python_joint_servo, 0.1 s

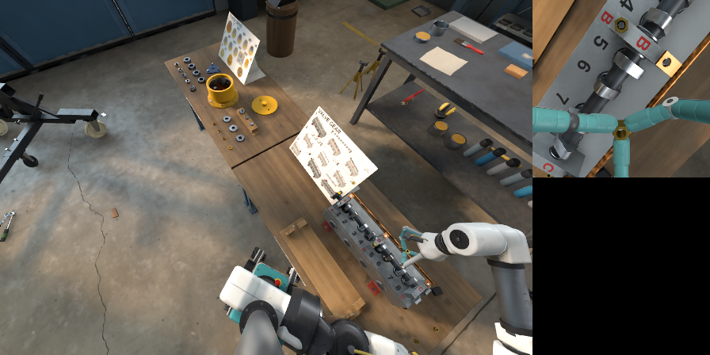R joints 89 84 -68 112 -84 107 -128, 394 -392 213, -1 0 -100, 92 -39 -1, 8, tips 0 -10 166, 8 5 167, -10 6 167. Torso joints 309. Base. Camera 89 17 1013, 39 21 -89, 46 -89 -1
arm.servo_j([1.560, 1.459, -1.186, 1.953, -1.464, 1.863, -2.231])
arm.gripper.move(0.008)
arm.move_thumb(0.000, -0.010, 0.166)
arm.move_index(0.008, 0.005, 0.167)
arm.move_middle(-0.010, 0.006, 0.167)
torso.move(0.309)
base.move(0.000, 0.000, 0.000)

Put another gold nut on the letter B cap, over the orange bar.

arm.servo_j([1.570, 1.307, -1.237, 1.930, -1.494, 1.823, -2.474])
arm.gripper.move(0.000)
arm.move_thumb(0.000, -0.004, 0.163)
arm.move_index(-0.001, -0.001, 0.162)
arm.move_middle(-0.001, 0.000, 0.162)
